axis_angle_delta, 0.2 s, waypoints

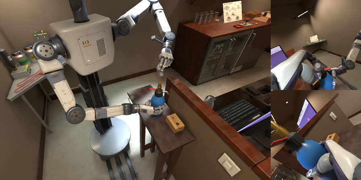R 420 230 109, 0 100 -8, 100 0 0, 89, tips 15 -3 125, 21 104 124, 4 99 126, -12 101 123, -28 105 101. L 366 284 334, 6 -49 -87, -71 60 -38, 25, tips 15 -25 124, 24 -64 126, 6 -65 125, -10 -43 56, -22 -41 51. Base. Camera 812 -323 820, -56 50 -66, 68 73 -3

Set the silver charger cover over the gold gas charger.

right position: 0.0 0.0 -0.1; rotation: -0.34 0.19 0.92 0.7; gripper: 7.4; thumb: 0.1 3.5 0.1; index: -0.1 -2.1 0.4; middle: 0.1 -1.6 -0.1; ring: 0.0 -0.8 0.1; little: 0.0 0.0 0.0
left position: 1.7 -0.9 2.4; rotation: -0.32 0.75 0.58 17.8; gripper: 1.1; thumb: 0.2 -2.0 -0.6; index: -0.1 1.0 -0.4; middle: -0.1 0.9 -0.4; ring: 0.0 0.0 0.0; little: 0.1 0.1 0.1
base: -0.1 0.0 0.0
